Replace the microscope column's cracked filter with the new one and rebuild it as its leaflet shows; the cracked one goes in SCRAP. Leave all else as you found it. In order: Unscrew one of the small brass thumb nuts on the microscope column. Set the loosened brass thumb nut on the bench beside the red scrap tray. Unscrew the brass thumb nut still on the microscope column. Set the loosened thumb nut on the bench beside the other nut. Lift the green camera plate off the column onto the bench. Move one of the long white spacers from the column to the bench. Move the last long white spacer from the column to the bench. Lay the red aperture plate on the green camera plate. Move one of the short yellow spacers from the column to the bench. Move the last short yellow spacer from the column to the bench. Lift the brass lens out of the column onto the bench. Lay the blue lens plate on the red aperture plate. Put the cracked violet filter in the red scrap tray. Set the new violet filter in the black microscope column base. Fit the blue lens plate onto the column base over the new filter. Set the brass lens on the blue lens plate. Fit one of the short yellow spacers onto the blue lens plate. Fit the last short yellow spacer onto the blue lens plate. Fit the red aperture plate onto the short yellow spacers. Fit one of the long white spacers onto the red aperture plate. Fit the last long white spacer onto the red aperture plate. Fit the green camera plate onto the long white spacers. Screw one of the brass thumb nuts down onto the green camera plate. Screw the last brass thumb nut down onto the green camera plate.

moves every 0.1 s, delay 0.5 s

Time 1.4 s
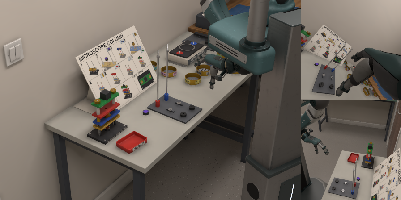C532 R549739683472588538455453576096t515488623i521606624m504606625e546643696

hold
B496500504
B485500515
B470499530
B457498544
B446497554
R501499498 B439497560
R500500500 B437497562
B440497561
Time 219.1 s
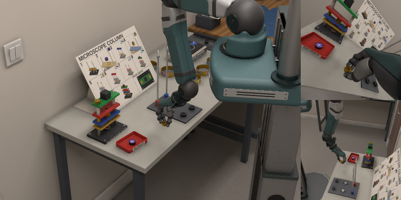C532 R509782670500600500440500580017t515532625i524565625m506562625e515644668

R453471515500494501500
R452473516500494501500
R451476516500495501500
R450479516500495501500
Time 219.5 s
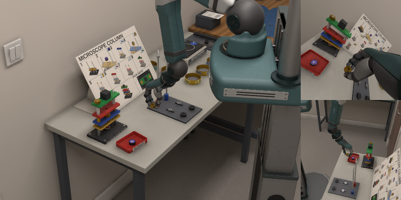C532 R495764675500600500434500575016t515532624i524565625m506562625e511624662

R452485516501495501500
R457492514501496501500
R470504509500497500500
R485512504
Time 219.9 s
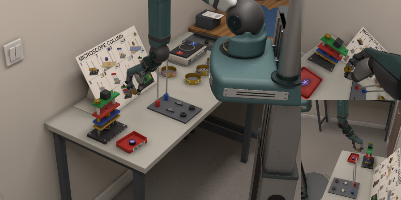C532 R475753682499600501428499569016t515532624i524565625m506562626e509613655

R495511502
R499505500
hold
hold
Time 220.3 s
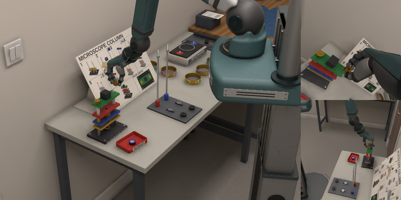C532 R458750688499600501424499565016t515532624i524565625m506562626e506614652

hold
R502502500
R503503500
R502503500
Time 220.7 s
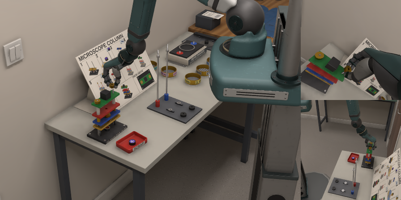C532 R457752688499600501424498565016t515532624i524565625m506562626e505617652

R501502500
R500502500
R500502500
R500504500
R500505500
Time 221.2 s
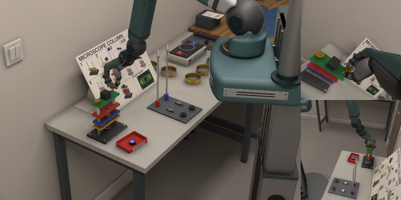C532 R458753688499600501424498565016t515532624i524565625m506562626e505618652

R500507500501500501500
R501508500502499501500
R501506500
R500502500
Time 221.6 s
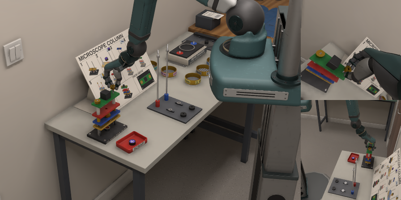C532 R458754688499600501424498565016t515532624i524565625m506562626e504619653

Rt501510497i499493498
hold
R500500500t501508498i499495499m500496498
Rt500503499i500498499m500499499
